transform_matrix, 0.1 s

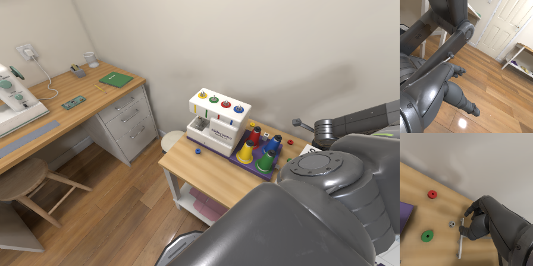R 57 -686 840, -17 0 -98, 3 -100 0, 16, tips 15 25 124, 15 69 125, 6 44 74, -10 40 66, -21 39 59. L -83 334 539, -77 44 -47, 51 86 -3, 96, tips 15 12 123, 21 -106 124, 4 -106 125, -13 -107 122, -28 -104 102. Base. Head -37 49. Camera 57 -49 1418, 51 -40 -76, -61 -80 1
right matrix: 0.985 0.028 -0.173 0.057 0.028 -1.000 -0.004 -0.686 -0.173 -0.001 -0.985 0.840; gripper: 0.016; thumb: 0.015 0.025 0.124; index: 0.015 0.069 0.125; middle: 0.006 0.044 0.074; ring: -0.010 0.040 0.066; little: -0.021 0.039 0.059
left matrix: -0.391 0.507 -0.768 -0.083 0.257 0.862 0.438 0.334 0.884 -0.026 -0.467 0.539; gripper: 0.096; thumb: 0.015 0.012 0.123; index: 0.021 -0.106 0.124; middle: 0.004 -0.106 0.125; ring: -0.013 -0.107 0.122; little: -0.028 -0.104 0.102
base: 0.000 0.000 0.000
head: -0.650 0.851

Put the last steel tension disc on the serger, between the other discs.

right matrix: 0.985 -0.033 -0.172 0.049 -0.032 -0.999 0.008 -0.687 -0.172 -0.002 -0.985 0.803; index: 0.015 0.068 0.125; ring: -0.010 0.040 0.065
